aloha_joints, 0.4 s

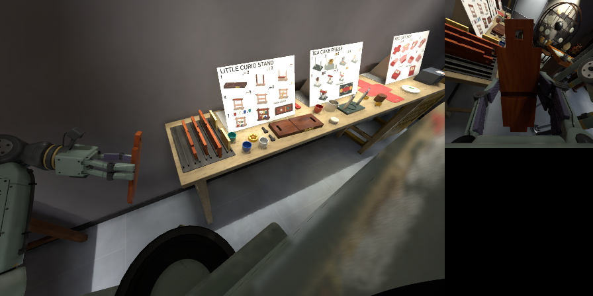R joints -75 72 69 101 33 104 42, 573 44 967, -40 -83 -38, -87 22 44, 69. Torso joints 602. Base. Camera 221 -42 1328, 54 -36 -76, -55 -83 0
[-1.313, 1.264, 1.197, 1.764, 0.574, 1.818, 0.731, 0.58, 0.602, 0.000, 0.000, 0.000]

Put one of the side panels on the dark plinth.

[-1.312, 1.266, 1.196, 1.764, 0.572, 1.818, 0.730, 0.50, 0.602, -0.008, -0.029, 0.000]
